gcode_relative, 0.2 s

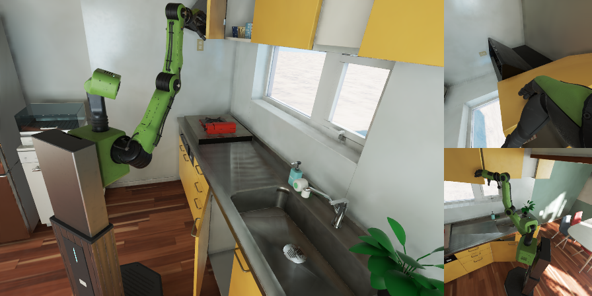R 554 -187 1749, 75 -35 -56, 66 45 61, 96, tips 15 -12 123, 21 106 124, 4 106 125, -12 107 121. Camera -572 -841 1733, 82 37 -43, 44 -90 8

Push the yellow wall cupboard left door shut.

G91 G1 X8.9 Y-29.5 Z-0.5 A0.2 B-0.9 C-2.0 S96.0
